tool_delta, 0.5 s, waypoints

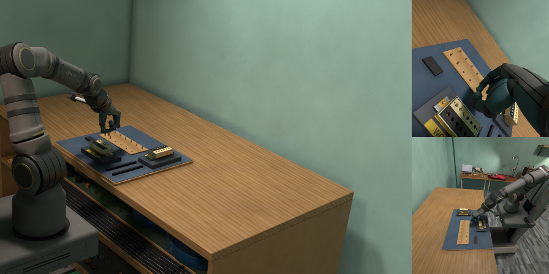R -228 768 1806, 0 100 1, 61 -1 79, 0, tips 15 32 90, 16 45 92, 6 36 58. Base. Camera 843, 4 38 92, 100 -10 0

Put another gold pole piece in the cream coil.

R482468511501499500500t501502498i500497499m500500500 B500500500
